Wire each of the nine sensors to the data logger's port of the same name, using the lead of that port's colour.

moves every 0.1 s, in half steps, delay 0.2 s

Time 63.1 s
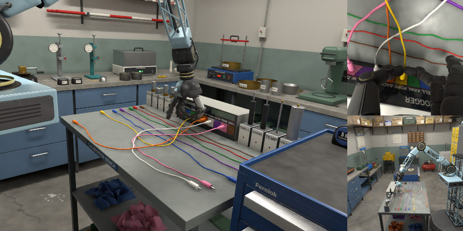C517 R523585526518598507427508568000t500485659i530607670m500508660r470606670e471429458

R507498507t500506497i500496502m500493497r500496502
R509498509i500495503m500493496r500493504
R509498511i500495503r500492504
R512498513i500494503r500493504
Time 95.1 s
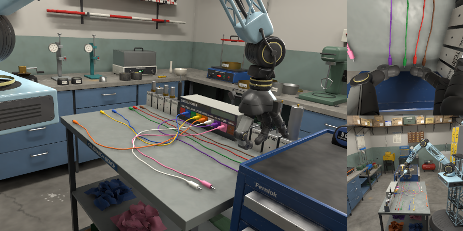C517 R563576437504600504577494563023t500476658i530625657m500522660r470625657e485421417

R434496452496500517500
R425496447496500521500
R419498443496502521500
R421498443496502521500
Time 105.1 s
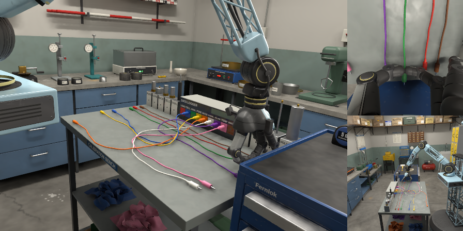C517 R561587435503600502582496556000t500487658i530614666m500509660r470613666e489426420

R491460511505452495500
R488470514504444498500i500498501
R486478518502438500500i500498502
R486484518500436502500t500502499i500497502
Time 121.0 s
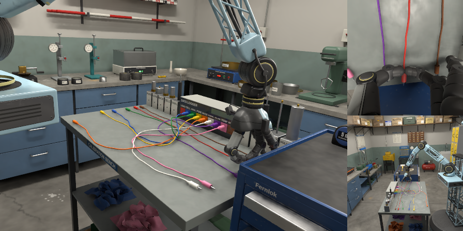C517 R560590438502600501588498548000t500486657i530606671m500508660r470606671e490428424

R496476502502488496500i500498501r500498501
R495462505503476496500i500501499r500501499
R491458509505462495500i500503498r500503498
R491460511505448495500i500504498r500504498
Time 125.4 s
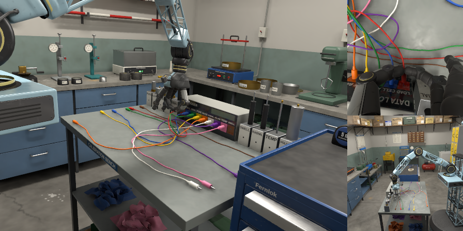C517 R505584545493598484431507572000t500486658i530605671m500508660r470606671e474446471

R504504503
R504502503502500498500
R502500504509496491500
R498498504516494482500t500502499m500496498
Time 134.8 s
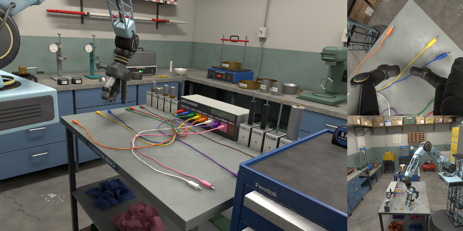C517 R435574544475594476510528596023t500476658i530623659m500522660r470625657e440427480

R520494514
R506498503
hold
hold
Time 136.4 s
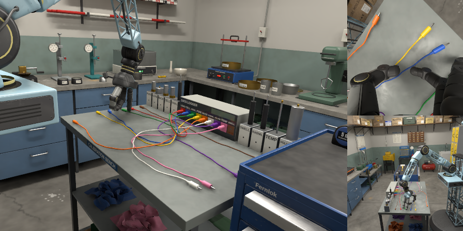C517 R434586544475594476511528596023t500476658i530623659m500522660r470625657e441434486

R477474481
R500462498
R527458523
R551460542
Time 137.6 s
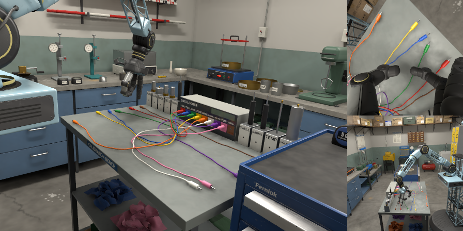C517 R448571555475594475510528595023t500476658i530623659m500522660r470625657e444434484

R498512500
R496528500
R492546503
R490554503
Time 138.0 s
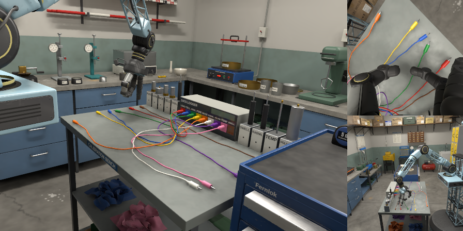C517 R447574555475594476511528596023t500476658i530623659m500522660r470625657e444436485

R492550501
R496538498
R491524491
R482516486
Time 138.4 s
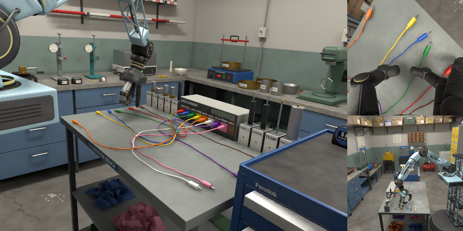C517 R446584555475594475511528595023t500476658i530623659m500522660r470625657e445441489

R471508477
R462500470
R464488472
R475478481
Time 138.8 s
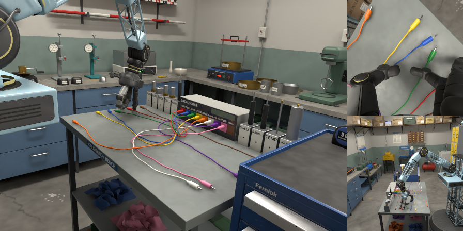C517 R440586551475594476511528596023t500476658i530623659m500522660r470625657e443439488

R500466496
R524460511
R552460530
R572466544
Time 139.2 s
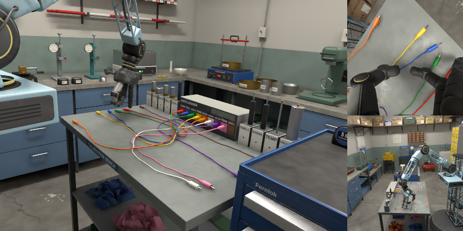C517 R439580550475594476511527596023t500476658i530623659m500522660r470625657e442434485

R581472551
R580474549
R563480539
R544486527
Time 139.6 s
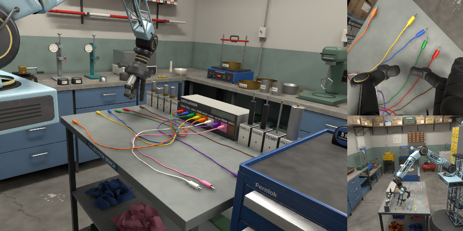C517 R455573560475594476511528595023t500476658i530623659m500522660r470625657e447440487

R520492514
R506498503
hold
hold
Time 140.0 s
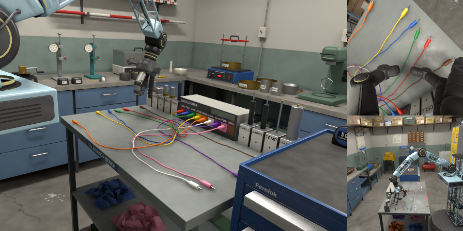C517 R461571563475594475510528595023t500476658i530623659m500522660r470625657e449443488

R496512502
R491526505
R485546508
R483554508
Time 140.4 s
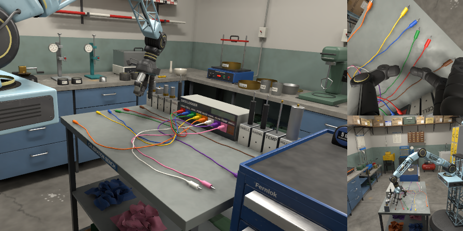C517 R460574563475594475511528595023t500476658i530623659m500522660r470625657e449445489

R486550504
R492538499
R489524491
R482516484
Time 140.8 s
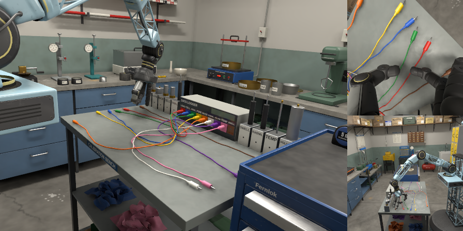C517 R457584565475594475511528595023t500476658i530623659m500522660r470625657e449450492

R469508476
R460502467
R460492467
R467482474
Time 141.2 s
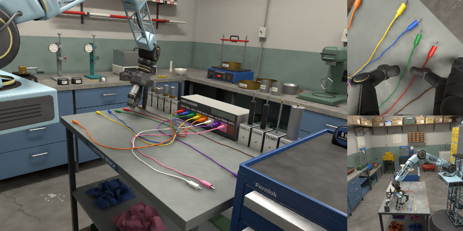C517 R452587560475594476511527596023t500476658i530623659m500522660r470625656e447447491

R482472488500496500500
R496466500500488500500
R503472512502470498500
R504482520506454497500
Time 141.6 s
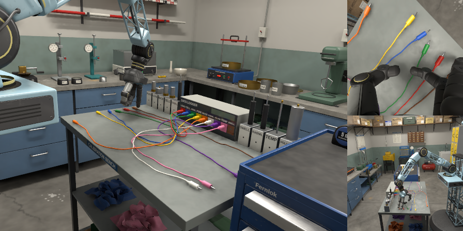C517 R447581557476594475507527596023t500476658i530623659m500522660r470625657e445441489

R505492526508444497500
R505496526507440495500
R505496526510438497500
R505494524510436497500
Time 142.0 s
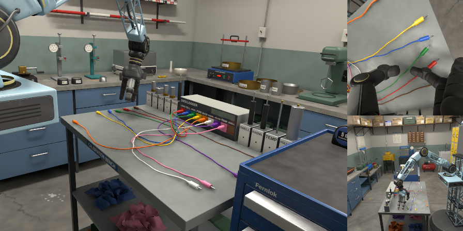C517 R449579561488596473471523593023t500476658i530623659m500522660r470625657e442441490

R509496523510438499500
R507496525510438499500
R507496523510438501500
R505496524510438503500
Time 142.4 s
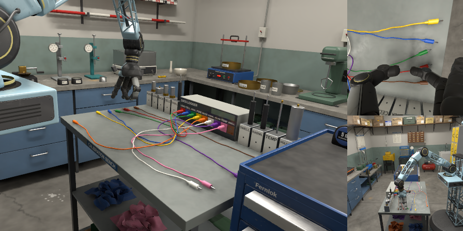C517 R450578567501597478433517572023t500476658i530623659m500522660r470625657e441441491

R507496523510440503500
R509496523511438505500
R507496523509438505500
R509496523509438507500
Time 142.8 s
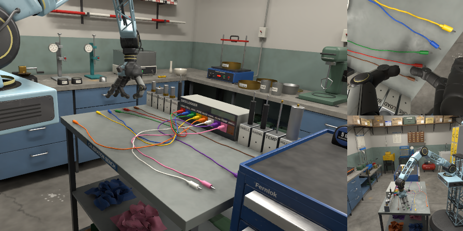C517 R452577572507599486407511535023t500476658i530623659m500522660r470625657e444440489

R507498523507438507500
R509496523507440509500
R509496525505440509500
R511496525505438509500
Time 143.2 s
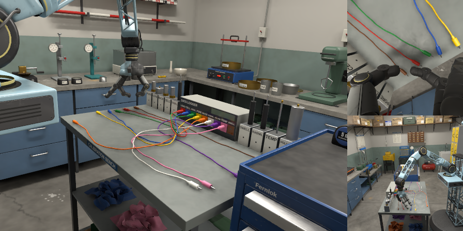C517 R453577577506600494401505491023t500476658i530623659m500522660r470625657e451442486

R509498525503438510500
R509496523503442510500
R508498519503456508500
R505498511501470506500
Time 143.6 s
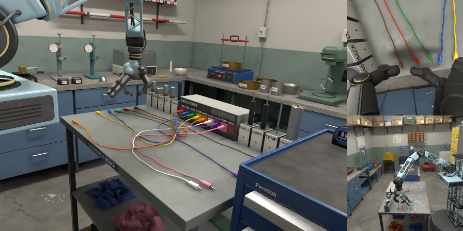C517 R455576583501600498414499449023t500476658i530623659m500522660r470625657e459447485

R503500506500484504500
R500500502
hold
hold
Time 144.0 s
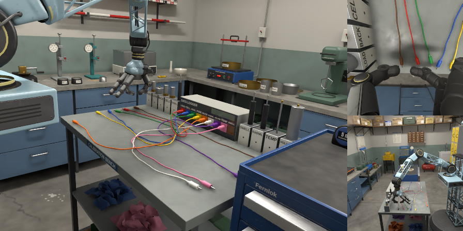C517 R456576584498600498423497437023t500476658i530623659m500522660r470625657e462450484

hold
R502510500500498500500
R504522502500494500500
R508542503498490500500
R513558505498488502500
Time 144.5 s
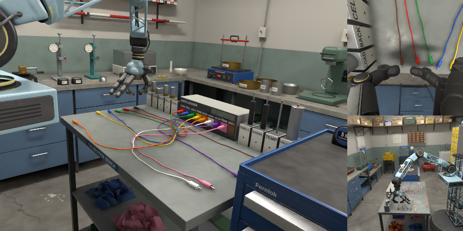C517 R456577584498600498423497436023t500476658i530623659m500522660r470625657e462452485

R512566503498486502500
R510562503498486502500
R506550501500490500500
R504536502500494500500
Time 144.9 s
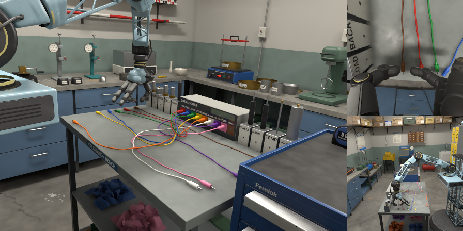C517 R459589585497600496430495429023t500476658i530623659m500522660r470625657e465462488

R502520500
R500510500
hold
hold
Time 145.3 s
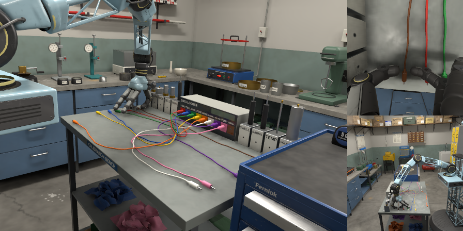C517 R460596585497600496432495427023t500476658i530623659m500522660r470625657e465466490

R498498500t500503500i500502498m500497500
R498494500t500504500m500495500
Rt500504500
Rt500504500m500495500
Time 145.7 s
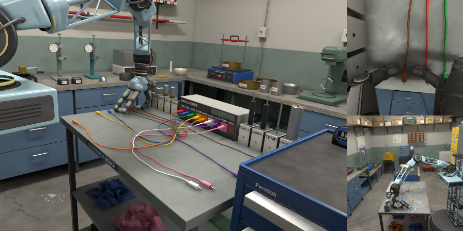C517 R459596585497600496432495427020t500477657i530622659m500521660r470625657e465465490

Rm500495500
Rt500503500m500495500
Rt500503500m500495500
Rt500504500m500495500
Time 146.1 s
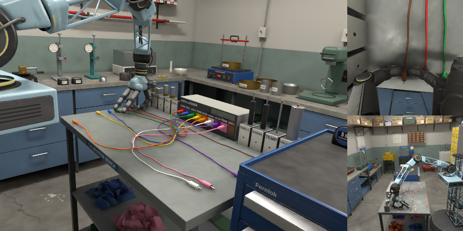C517 R459595585497600496432495427010t500481658i530622660m500515660r470625657e465465490

Rt500504500m500495500
Rt500504500m500495500
Rt500504500m500497500
Rt500500499m500499500
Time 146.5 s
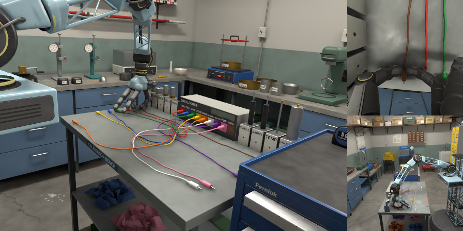C517 R459595585497600496432495427001t500485658i530622660m500509660r470625657e465465490

R500492500t500501499i500502498m500497498r500498502
R500484500t500502498i500499501m500495497r500494505
R502472500i500497503r500493506
R502470500t500504498i500495504m500494496r500493506
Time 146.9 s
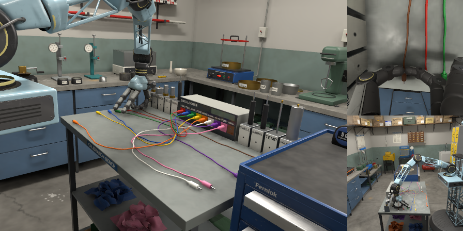C517 R459594585497600496432495427000t500486658i530621660m500508660r470624658e465464489

R500478500i500494505m500493496r500492506
Ri500493505m500492496r500492506
Rt500504498i500493505r500492505
Ri500494504r500492505
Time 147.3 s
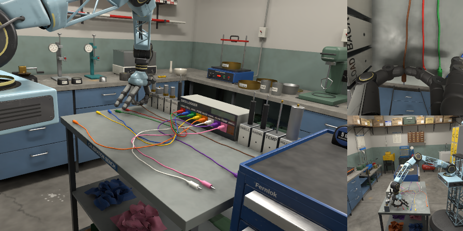C517 R459589585497600496432495427000t500486658i530615665m500508660r470615665e465462488

R500498498i500493504m500493496r500492505
R502488498500506500500t500503498i500494504m500494496r500492505
R504476498498512502500i500495503m500495497
R505462495496524502500t500502499i500497502m500496497r500497501
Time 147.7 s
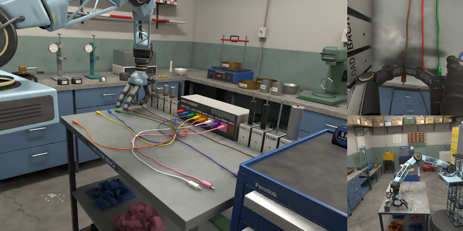C517 R459589585497600496432495427000t500486658i530607671m500507660r470605671e465461488

R507458491496534502500i500500499r500501499
R510460487498548502500i500502498m500496498
R514468484498556502500r500503498
R516476484500562502500r500504498
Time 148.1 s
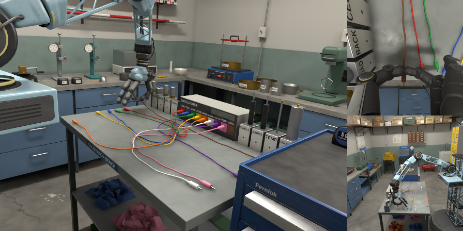C517 R460582584494600495419493442000t500486658i530603672m500508660r470602673e464455485

R514482482500564502500i500502499r500504497
R515484478500564500500i500502499m500497498r500504498
R521486471500562500500i500502499r500503498
R531490458498556500500
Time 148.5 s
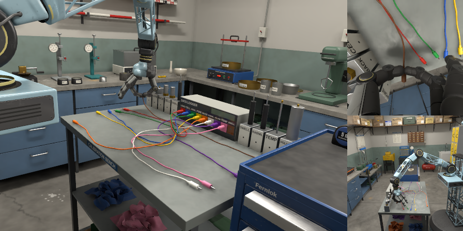C517 R463577580492600499402491484000t500486658i530607670m500508660r470606671e463447481

R545490442498552500500i500502499r500502499
R557494423500546500500
R566498409500542500500
R571500403500542500500i500501499
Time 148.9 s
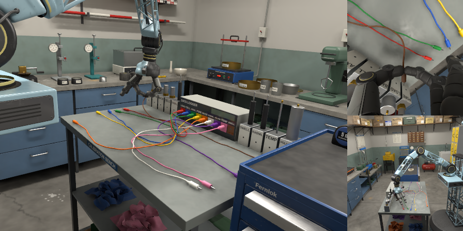C517 R471575571492600502404492525000t500486658i530609669m500508660r470609669e464438474

R572500400500540500500
R572500400500538500500
R572500399498534502500
R574502400498526502500
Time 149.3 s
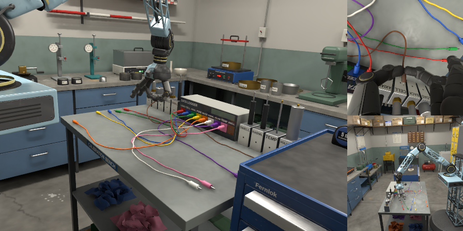C517 R486575550493600505415492552000t500486658i530610668m500508660r470610669e468429461

R574504398498518502500
R574506398500512502500
R574508398500506504500
R576508398498504504500
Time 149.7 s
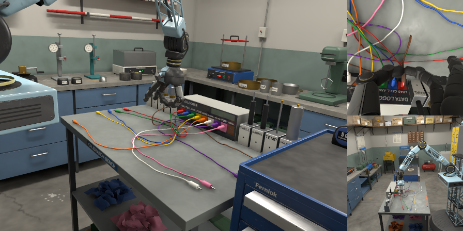C517 R501575529492600506426490567000t500486658i530610668m500508660r470610669e475425447

R576508396498504504500
R574506396500504504500
R574506396500504504500
R574508400500504504500
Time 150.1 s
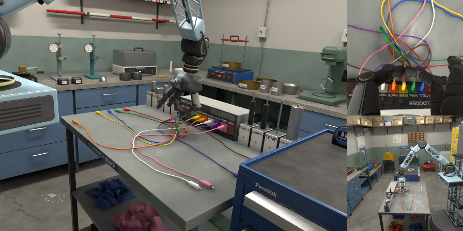C517 R517577507490599506429488569000t500486658i530610668m500508660r470610669e483425432

R573510406498504504500
R569514425498502504500
R566518448501502506500
R558522481501502508500
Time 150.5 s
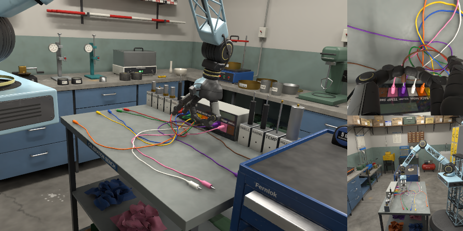C517 R533579487487599507431486571000t500486658i530610668m500508660r470610669e491428419

R547524504501500510500
R532520516
R520514514500500504500
R507506509
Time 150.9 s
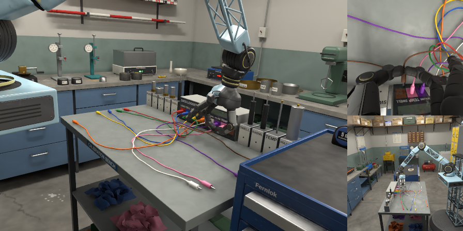C517 R544583483481598508433481571000t500486658i530610668m500508660r470610669e499438417

hold
hold
hold
R500498500502500500500
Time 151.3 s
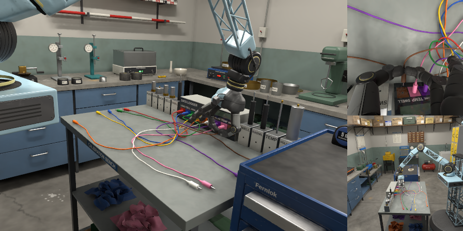C517 R545585485479598508433480571000t500486658i530610668m500508660r470610669e500440417

hold
R502500500
R509500507
R516498514
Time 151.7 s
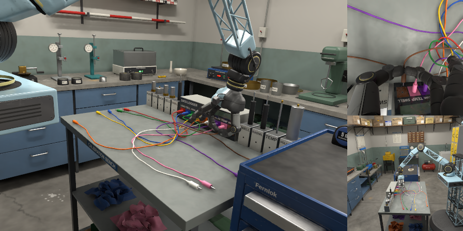C517 R545585485480597509433479571000t500486658i530610668m500508660r470610669e500440417

R520498518
R520498516
R514504512
R507508509
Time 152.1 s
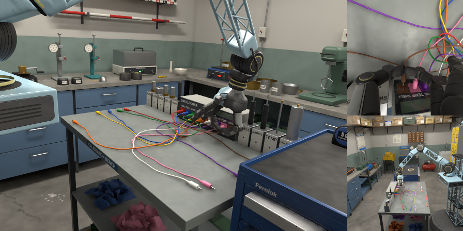C517 R549584488479597509433479571000t500486658i530610668m500508660r470610669e501443419

R505510507
R507506507
R505504505
R503502506502498498500
